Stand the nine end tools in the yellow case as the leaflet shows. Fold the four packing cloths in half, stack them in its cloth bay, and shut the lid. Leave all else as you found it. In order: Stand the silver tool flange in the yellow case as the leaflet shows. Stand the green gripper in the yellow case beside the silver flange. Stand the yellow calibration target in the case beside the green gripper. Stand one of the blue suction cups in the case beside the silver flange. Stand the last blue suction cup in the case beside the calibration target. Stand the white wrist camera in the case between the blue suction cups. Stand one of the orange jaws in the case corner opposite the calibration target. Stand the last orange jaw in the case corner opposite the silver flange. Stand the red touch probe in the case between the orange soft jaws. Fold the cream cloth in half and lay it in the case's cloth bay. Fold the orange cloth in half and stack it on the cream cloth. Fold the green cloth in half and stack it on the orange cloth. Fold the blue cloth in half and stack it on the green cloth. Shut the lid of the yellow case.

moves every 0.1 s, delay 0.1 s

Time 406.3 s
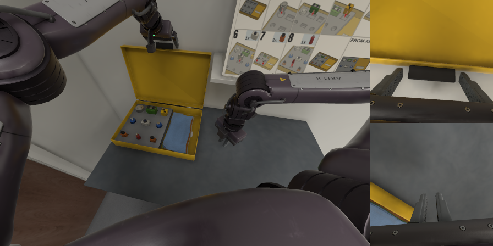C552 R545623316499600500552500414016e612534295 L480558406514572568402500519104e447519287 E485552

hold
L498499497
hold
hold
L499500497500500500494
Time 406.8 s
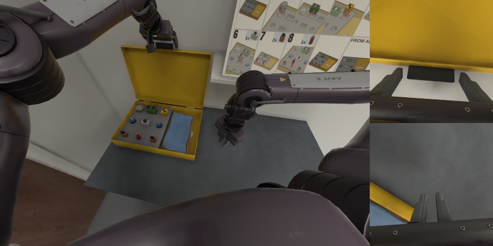C552 R545623316499600500552500414016e612534295 L480558406514572568402500519104e446519287 E485552

hold
hold
hold
L499499497500500500494
hold
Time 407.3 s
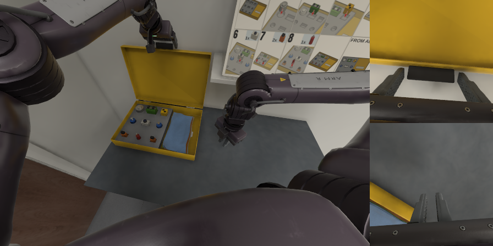C552 R545623316499600500552500414016e612534295 L480558406514572568402500519092e446519287 E485552

L499499498500500500494
hold
L499500498500500500494
hold
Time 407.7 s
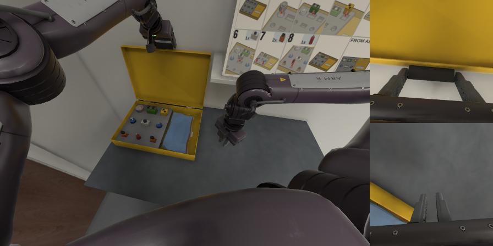C552 R545623316499600500552500414016e612534295 L480558406514572568402500519080e447519287 E485552

L499500497500499500494
hold
hold
hold
L498500495
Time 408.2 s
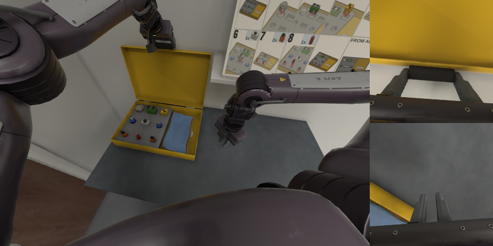C552 R545623316499600500552500414016e612534295 L480558406514572568402500519080e447519287 E485552

L498499492500500500500
L497499488499500500500
L496499485
L496499482498499500500
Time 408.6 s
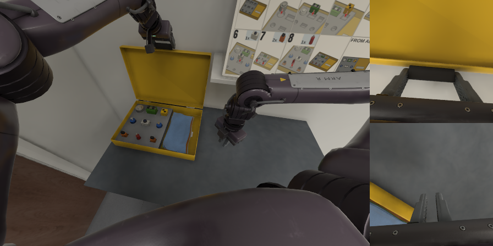C552 R545623316499600500552500414016e612534295 L479557404514572568402500520080e443518286 E485552

L495499479497499500500e489490493
L495499476497499500500
L494499473497499500500
L494500471496499500500
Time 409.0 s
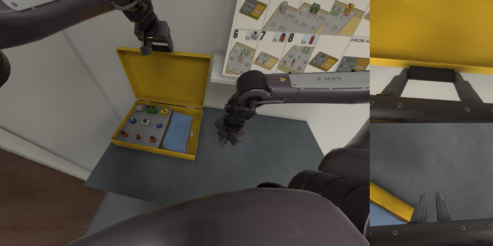C552 R545623316499600500552500414016e612534295 L477556395513573567402500520080e435513282 E485552

L494501471496499501500
L494502471496499501500
L494503471
L494504470497500500500
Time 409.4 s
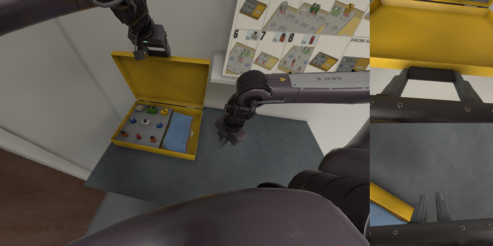C552 R545623316499600500552500414016e612534295 L475557383512576563402500519080e426509277 E485552

L494505470496500501500
L494506471496499501500e488495491
L495506472497499500500e488496490
L495507473497500500500
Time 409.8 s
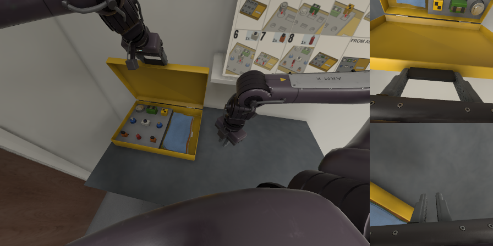C552 R545623316499600500552500414016e613534295 L473560370512579560402500519080e417508272 E485552

L495507474497500501500
L496506478497499500500
L497506481497499500500
L498504484
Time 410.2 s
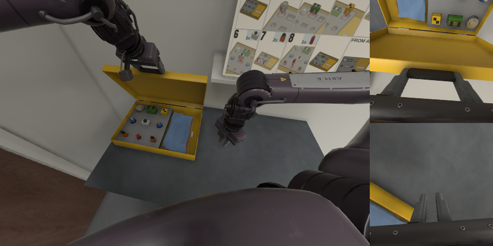C552 R545623316499600499552500414016e613534295 L471563362512581558402500520080e411508268 E485552

L498503488498500500500
L499500493
hold
hold
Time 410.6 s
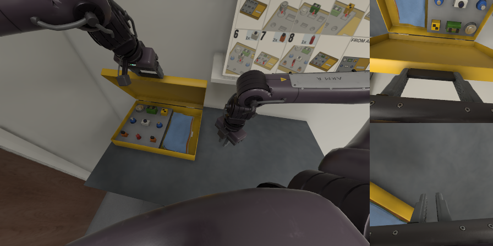C552 R545623316499600500552500414016e613534295 L470565357511582556402500520080e409508267 E485552

L500498495499499500500
L500499492
L500501488499499500500
L499503485498499500500
L498505481
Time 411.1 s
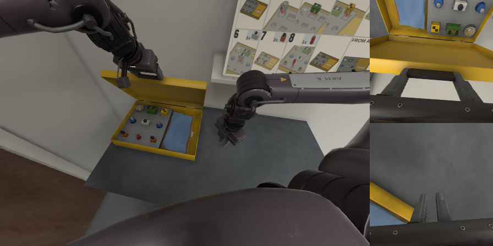C552 R545623316500600499552500414016e613534295 L470566355511583555402500519080e408508266 E485552

L498507478498500501500e494499494
L497509477498500501500
L497510476498500501500
L497512475498500501500
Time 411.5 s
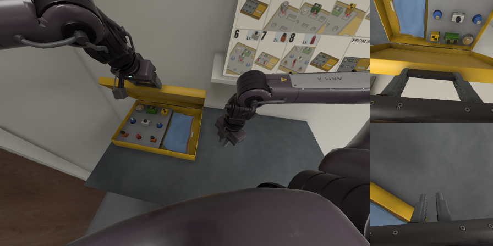C552 R545623316500600499552500414016e613534294 L469571347511584553402501519080e404509263 E485552

L497514475498500501500
L498515475498499501500
L498516475497499501500
L498517476e494503497
